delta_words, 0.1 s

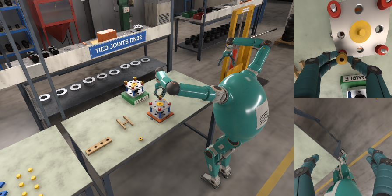R 751 891 1823, 1 100 0, 100 -1 -3, 121, tips 0 -70 145, 12 68 146, -12 68 147. L 66 967 1417, 0 100 1, -88 1 -47, 20, tips 0 18 144, 12 -19 146, -12 -19 146. Base. Camera 1111, -3 57 82, 100 5 0

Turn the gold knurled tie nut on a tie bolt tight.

R right 0 close 1t500500500i500499500m500500500 L right 0 cw 29 close 15t500485494i500514495m500514495 B500500500
